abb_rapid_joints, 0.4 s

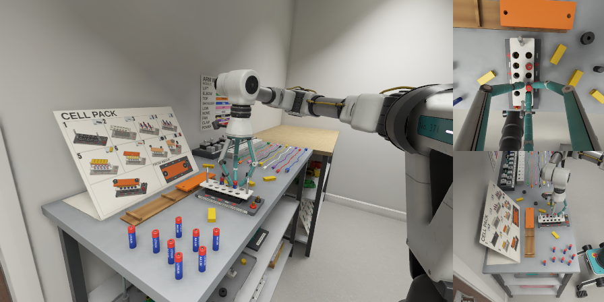R joints 99 53 -83 114 -86 98 8, 458 -169 63, 1 -1 -100, -59 -80 0, 20, tips 0 -16 200, 14 8 199, -14 8 199. Torso joints 258. Base. Camera 278 393 325, 35 -90 -27, -93 -37 5
MoveAbsJ [99.2,52.7,-83.3,114.0,-86.2,97.5,8.0], vmax, fine, tool0;
g_MoveTo 19.6;
Set_thumb [0.0,-16.4,199.6];
Set_index [13.9,8.2,199.3];
Set_middle [-13.7,8.2,199.3];
Set_torso [258.3];
Set_base [0.0,0.0,0.0];

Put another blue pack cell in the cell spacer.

MoveAbsJ [103.7,44.7,-83.1,108.9,-82.2,100.1,13.6], vmax, fine, tool0;
g_MoveTo 24.9;
Set_thumb [0.0,-19.2,199.5];
Set_index [16.7,9.1,199.2];
Set_middle [-16.6,9.1,199.3];
Set_base [0.0,0.1,0.0];
